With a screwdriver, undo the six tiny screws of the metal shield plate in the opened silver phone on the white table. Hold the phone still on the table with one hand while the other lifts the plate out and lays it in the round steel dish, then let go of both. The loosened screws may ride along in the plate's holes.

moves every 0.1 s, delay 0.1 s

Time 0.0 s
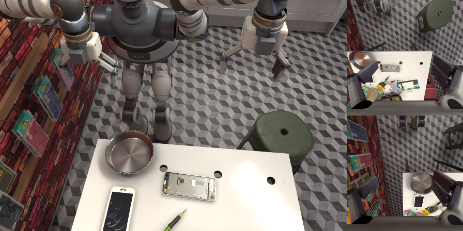C554 R445633377500600500600500492120e391597412 L549614364500600500600500492120e510589408

hold
L500501499
L501505497501501499500
L503511493502502499500e502502497
L505518489503503498500e505502496
L507525484504504496500e506504494
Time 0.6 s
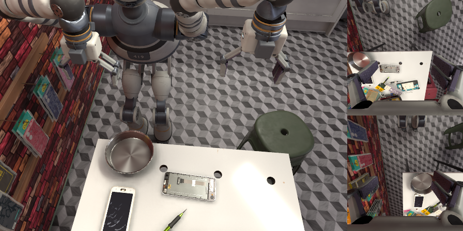C554 R445633377500600500600500492120e391597412 L549616363501600501600499491120e510590408

L507532479505506495500e507507492
L505538474504508495500e507508490
L502543470503510494500e507509489
L498546466502513494500e507511489
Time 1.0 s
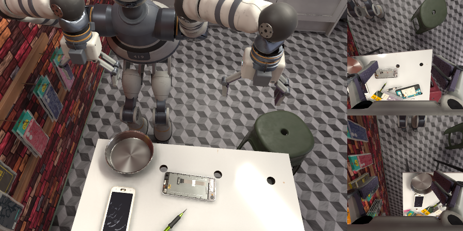C554 R445633377500600500600500492120e391597412 L552628355507599508598494482120e513592404

L493547461499515494500e507511489
L486548457496517496500e507512489
L478546454493519497500e507512490
L470541452489519499500e507510492
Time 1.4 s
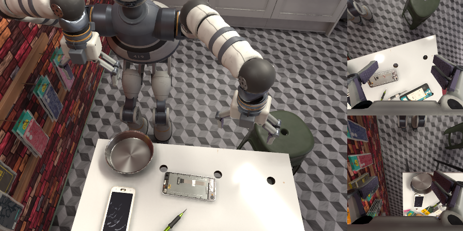C554 R445633377500600500600500492120e391597412 L550648340516598506592487463120e517598399

L461536450486519501500e507509493
L454527449483519504500e507508494
L449518451481518506500e507507493
L448509454481516508500e507508496
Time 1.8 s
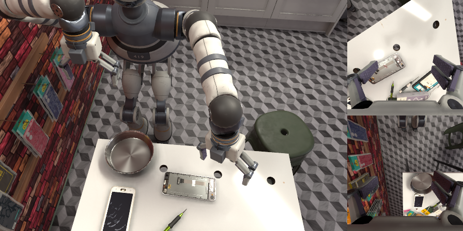C554 R445633377500600500600500492120e391597412 L535663320515598486579480442120e520603395

L448500458480514509500e507506496
L452493463481511510500e507504498
L456487469482509511500e507502499
L464484475484507510500e507501498
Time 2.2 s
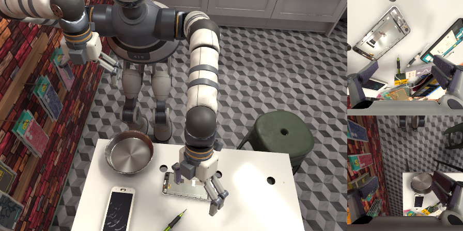C554 R445633377500600500600500492120e391597412 L514664303499592461569472434120e522607392

L472485480487505508500e507502499
L480487485490504506500
L488492491494502504500
L494496496497501503500
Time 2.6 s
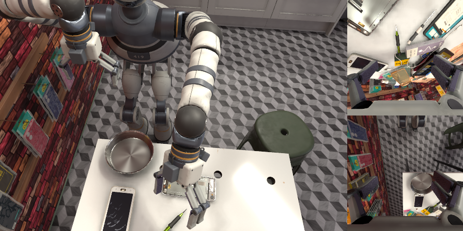C554 R445633377500600500600500492120e391597412 L502658294486582445567467434120e524608392

hold
hold
R500500500500514500460 L500502499499500500460
R500500500500529500460 L499505498500500500460
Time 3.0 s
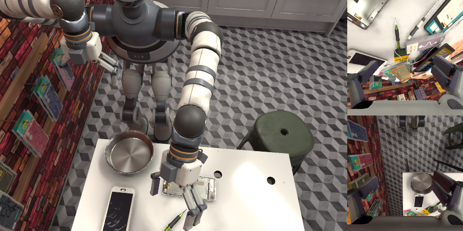C554 R445633377500600500600500492120e391597412 L501658293484581444568468434120e524608392

R500500500500543500460 L498510497500500500460
R500500500500552500500e501494505 L497514495
R500500500500555500500 L496517494
R500500500500557500460e500500500 L496518493500500500460
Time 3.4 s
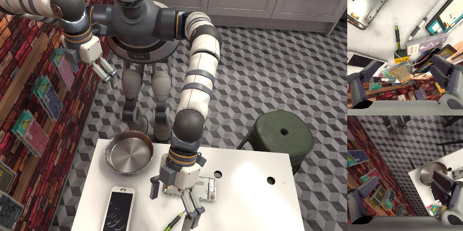C554 R445633377500600500580500441115e392595414 L500661292484581444568468434108e523611390

R500500500500557500460 L497518494500500500460
R500500500500557500460e499502499 L498517495500500500460
R500500500500557500460e499502499 L498516497499500500460
R500500500500557500460e499501500 L498516498500500500460
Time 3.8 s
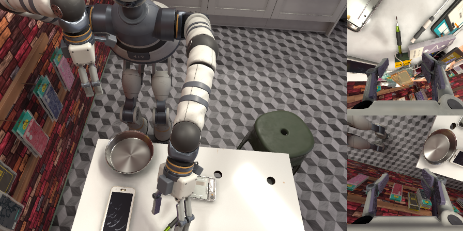C554 R445633377499600500512500401080e392594415 L499668290484581444568468434080e521616388

R500500500500557500460e499501500 L499514498500500500460
R500500500500558500466 L500513499500500500475
R500500500500558500500e499500501 L500510499
R500499500500557500500e499502498 L500506499
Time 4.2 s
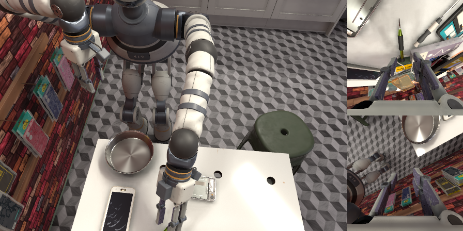C554 R445633376500600500435500424033e392594415 L498674289484581444568468434040e521619387

R500500500500556500500e499502499 L500503499
R500500500500554500500e499500500 L500501500
R500500501500545500500e499501500
R500500500500535500500
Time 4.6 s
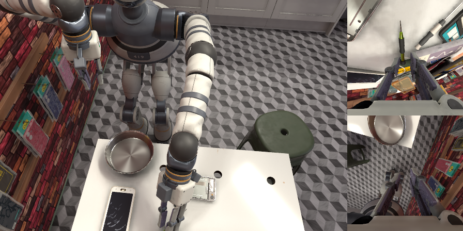C554 R445633377500600500400500492024e392594414 L498676289484581444568468434026e521620387

R500501500500520500500
hold
hold
hold
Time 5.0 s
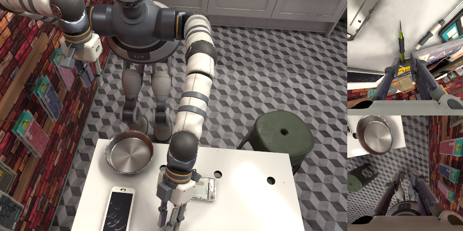C554 R445633377500600500403500526024e392594415 L498676289484581444568468434026e521620387

hold
L500502501
L501503503500501500500
L502503504
L502503504500501500500
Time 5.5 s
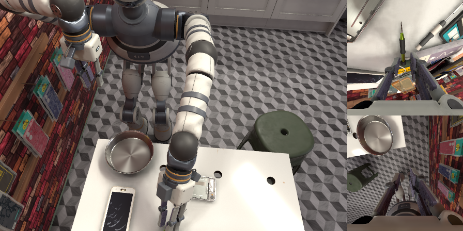C554 R445633377500600500403500525024e392594415 L499677289484581444567468434026e522619387

L502503503500501500500
L502503502
L501503502500501500500
L500503501
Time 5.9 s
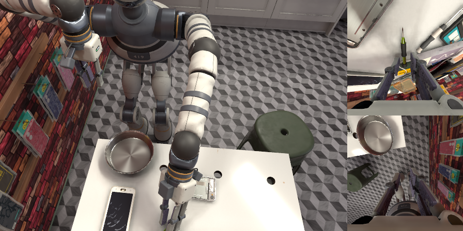C554 R445633377500600500403500525024e392594415 L499678290483581444567468433026e523618387

L500503500
L500504500
L500504500
L500504500
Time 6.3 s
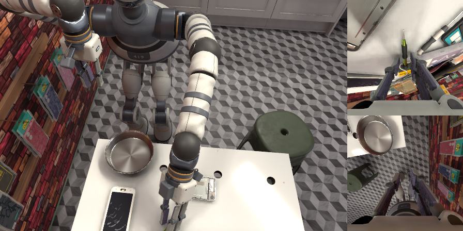C554 R445633377500600500403500525024e392594415 L499679291483581444566467432026e524618387

L500500500
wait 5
L500501500500500500492
hold
hold
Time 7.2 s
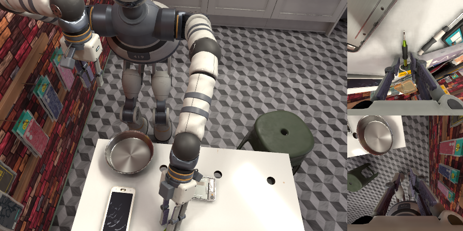C554 R445633377500600500403500525024e392594415 L499680291483581444566467432025e524618387

L500502500
hold
L500501500
L500501500500500500482
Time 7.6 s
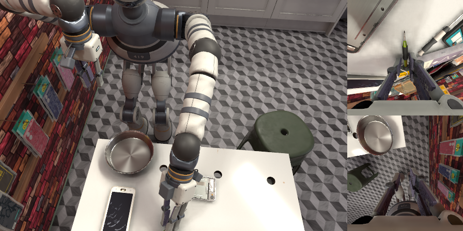C554 R445633377500600500403500525024e392594415 L499680291482581444566468432017e524618387

L500502500
hold
hold
hold
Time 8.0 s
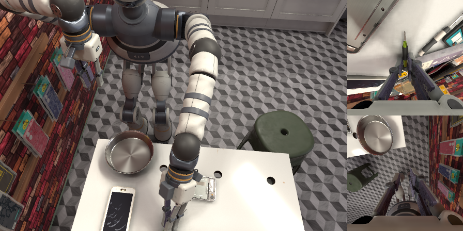C554 R445633377500600500403500525024e392594415 L499680291483581444566467432010e524618387

hold
hold
hold
R504502497499500498500 L500498500
R508504493498500494500e497508493 L500495500
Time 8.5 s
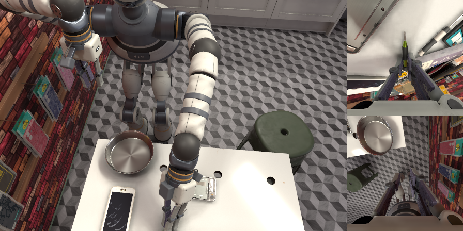C554 R445633377500600500403500525024e392594415 L499680291483581444566467432010e524618387

R515507487498500490500e494516488 L500489501501499501500
R520510482497500486500 L499484504501498502500
R524512478496500483500 L499482509503497505500
R525512477495500482500 L499484515506495509500
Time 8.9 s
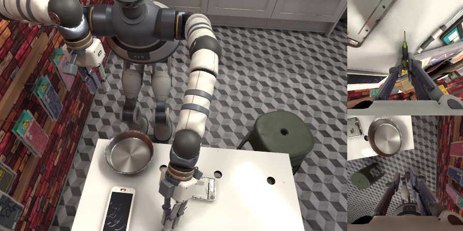C554 R451636372513599497404513525024e391599411 L499676291482581444567469433010e524616388

R527512476494500481500 L499486521508492513500
R528513476494500480500 L499487525509491515500
R527513476494500480500 L499487527509490515500
R526512476494500481500 L499488526510490515500
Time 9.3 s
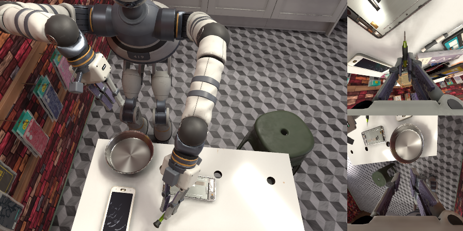C554 R461641362538592491411539523024e388606407 L499670299474582449578486439010e529608392

R526512476494500481500 L499488526510490516500
R527512476495501481500 L499488526510491516500
R527512477495501480500 L499487526510491516500
R526512477494500481500 L499487526510491516500
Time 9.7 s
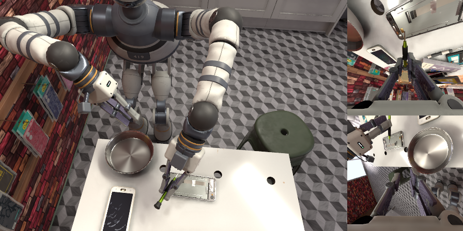C554 R473646352560579485424562520024e386616402 L498665310463581455586511450010e537600399

R524512477494500482500 L499487526510490516500
R523510479495500483500 L498488526510490516500e533500515
R518508484496501486500 L498489526510491515500e542510513
R512505489497501491500 L500489523509492514500e542516511
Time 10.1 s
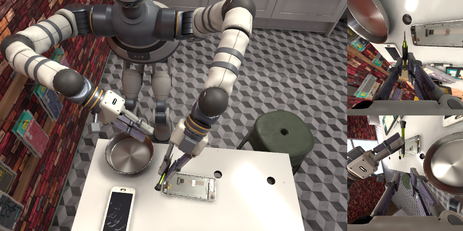C554 R483651343577560481442580515024e388627398 L498660321452578459587536466010e547597405

R505502495498501495500 L500491517507494511500e531514509
R501501498 L500494511504496507500e519510505
L499497505502498504500
hold
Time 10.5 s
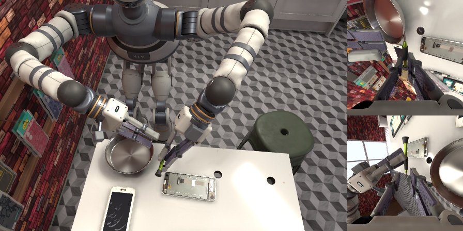C554 R486652341582553479449585513024e388632397 L497656328444573461583552478010e560601409

hold
hold
R503502500500499500497
R506504499
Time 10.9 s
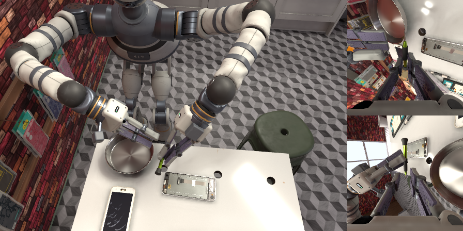C554 R486652341582553478449585513024e388632397 L497656328443573462582553479010e561602410

R510507498499499500500
R513509497
R514510496498500500500
R513510497
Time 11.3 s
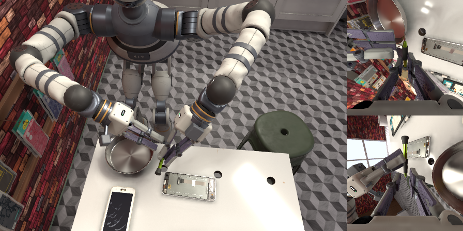C554 R490655340582553479449585512021e391633396 L497656328443573462582553479010e561602410

R510508497499500501500
R508505498
R505502498500500500500
R503501500
